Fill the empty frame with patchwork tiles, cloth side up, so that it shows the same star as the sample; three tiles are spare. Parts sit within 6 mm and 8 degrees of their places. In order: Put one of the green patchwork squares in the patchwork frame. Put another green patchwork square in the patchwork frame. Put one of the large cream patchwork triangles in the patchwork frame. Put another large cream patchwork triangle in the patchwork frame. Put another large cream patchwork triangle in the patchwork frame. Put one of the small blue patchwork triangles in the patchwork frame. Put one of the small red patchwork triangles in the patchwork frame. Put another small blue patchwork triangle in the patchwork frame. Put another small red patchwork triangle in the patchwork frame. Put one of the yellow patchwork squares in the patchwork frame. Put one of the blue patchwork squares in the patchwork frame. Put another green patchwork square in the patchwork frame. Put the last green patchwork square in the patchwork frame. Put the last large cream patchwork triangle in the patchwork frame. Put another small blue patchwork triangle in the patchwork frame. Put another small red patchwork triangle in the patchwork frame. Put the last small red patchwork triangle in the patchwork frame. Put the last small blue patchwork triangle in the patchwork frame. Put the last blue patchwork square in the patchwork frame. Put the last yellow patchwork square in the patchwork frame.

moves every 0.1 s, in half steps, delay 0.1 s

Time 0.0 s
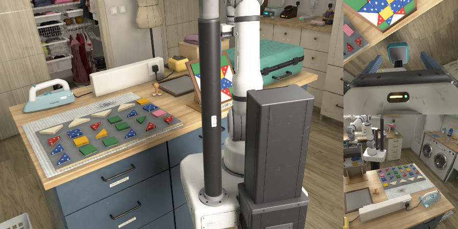C526 R562599585500600500599500514110e555525493

hold
R500494500
R500480500e500482500
R500464500e500464500
R500452500e500456500
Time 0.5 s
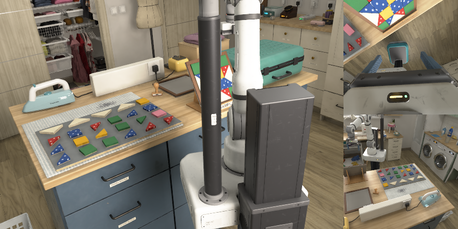C526 R562596585500600500599500514110e555524493

R500452500e500458500
R500454500e500458500
R500460500e500458500
R500472500e499458502
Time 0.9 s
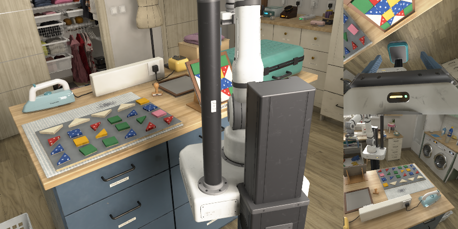C526 R562586585500600500599500514110e555514493

R500488500
hold
hold
hold
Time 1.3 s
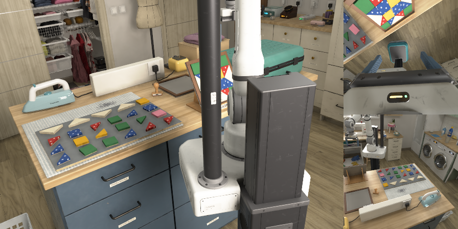C526 R563584585500600500599500514110e555509493

hold
B501500501
B508500506
B519500514
B528501524
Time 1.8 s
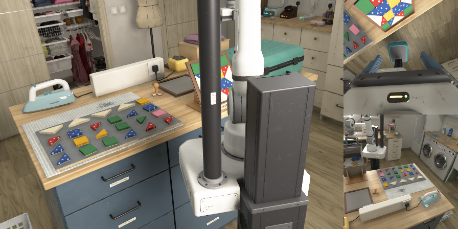C526 R562583586500600501599500514110e555509495

B532501530
R498500499 B530500530
B522501525
B511502517
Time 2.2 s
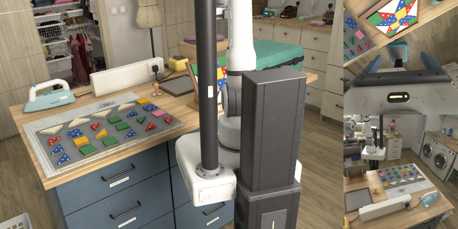C526 R554583599500600500598500520110e551509507

B508503517
B515504529
B525504545
B534504557
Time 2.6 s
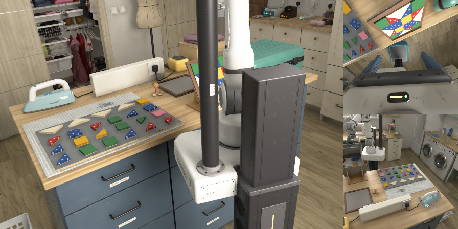C526 R546583603500600501597500525110e548509512

R499502504 B540503567
B543504577
R494500500 B542505578
B533503570
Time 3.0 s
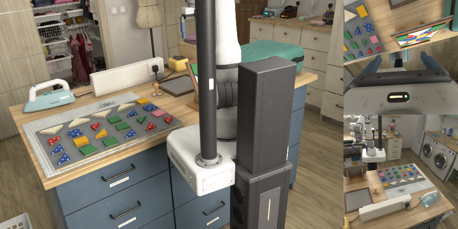C526 R520583617500600500592500540110e537509526

B526505558
B517509524
R496502501
R506500500
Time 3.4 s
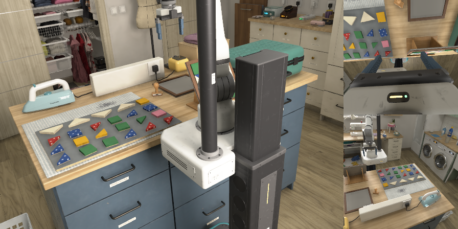C526 R494583623500600500583500555110e528509536

hold
hold
hold
hold
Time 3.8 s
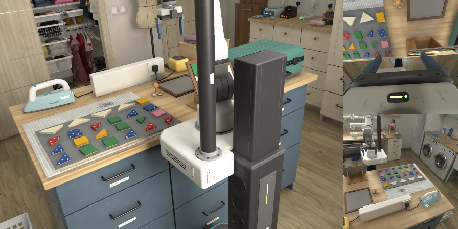C526 R496583623500600500584500555110e528509536

hold
hold
hold
hold
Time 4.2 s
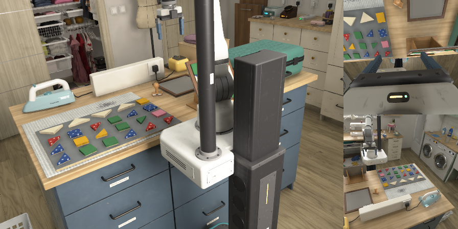C526 R496583623500600500584500555110e528509536

R491504488500500500460 B500500500
R479512476500500500460
R459522454500498500460
R442530435500498500463
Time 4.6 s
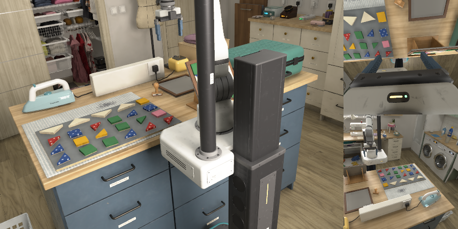C526 R494585620500600500584500555106e528509535

R428538422500496500500
R422544415
R421546413500496500500
R421546411
